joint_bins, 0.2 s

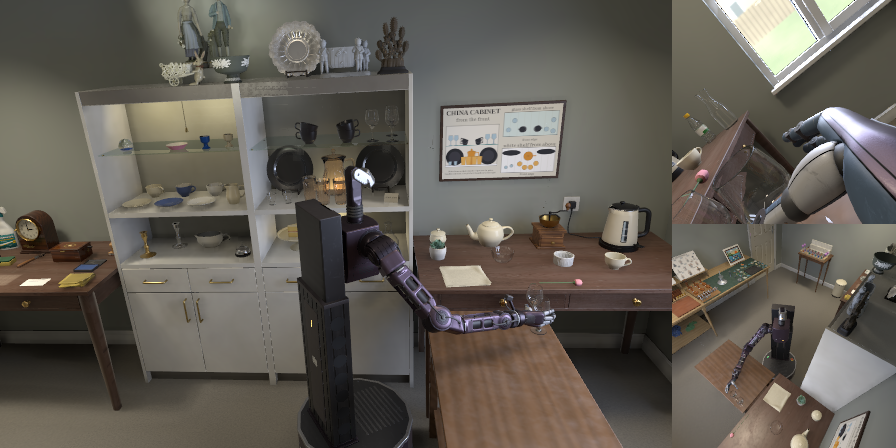R joints 20 37 -9 63 21 -1 101, 633 -403 803, 87 47 -16, 48 -88 0, 81, tips 12 -11 103, 18 85 105, 3 90 105, -11 90 101, -23 85 87. Torso joints 592. Base. Camera -724 -1503 1790, 39 85 -35, 90 -44 -6

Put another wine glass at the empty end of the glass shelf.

148 118 114 93 127 151 128 241 128 128 128 128 128 128 128 128 128 128 127 128 128 127 128 128 128 128 128
